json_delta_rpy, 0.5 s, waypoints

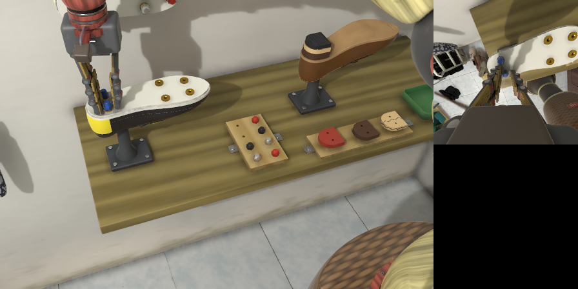R 645 263 192, 0 0 -100, -39 -92 0, 23. Camera -60 391 787, 61 -32 -72, -45 -89 1

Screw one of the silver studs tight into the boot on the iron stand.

{"arm": {"position": {"x": -14.7, "y": -29.4, "z": 41.1}, "rotation": {"roll": 0.6, "pitch": -0.2, "yaw": 3.1}, "grip": 0.20}}
